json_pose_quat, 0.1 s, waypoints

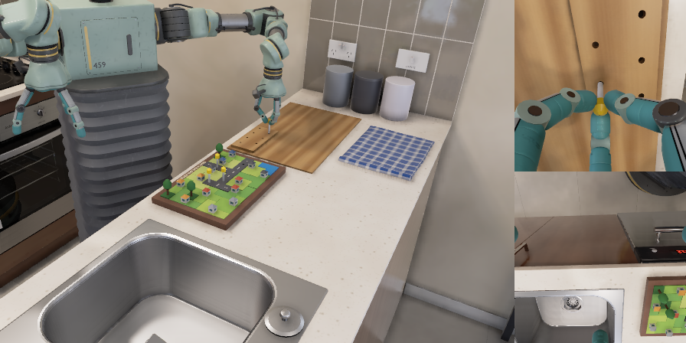R 424 -222 234, 0 0 -100, 0 100 0, 142, tips 0 -82 147, 71 41 147, -71 41 147. L 283 454 67, 0 0 -100, -57 -82 0, 8, tips 0 12 146, 10 -6 146, -11 -6 146. Base. Camera 1512 -333 694, -74 45 -49, 50 87 5
{"right": {"position": [0.424, -0.222, 0.234], "rotation": [0.001, 0.000, -1.000, 0.000], "gripper": 0.142, "thumb": [0.000, -0.082, 0.147], "index": [0.071, 0.041, 0.147], "middle": [-0.071, 0.041, 0.147]}, "left": {"position": [0.283, 0.454, 0.067], "rotation": [0.001, 0.954, -0.301, 0.000], "gripper": 0.008, "thumb": [0.000, 0.012, 0.146], "index": [0.010, -0.006, 0.146], "middle": [-0.011, -0.006, 0.146]}, "base": [0.000, 0.000, 0.000]}

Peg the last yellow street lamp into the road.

{"left": {"position": [0.330, 0.401, 0.097], "rotation": [-0.001, 0.928, -0.373, -0.001], "gripper": 0.000, "thumb": [0.000, 0.007, 0.143], "index": [0.003, -0.002, 0.142], "middle": [-0.003, -0.002, 0.142]}}
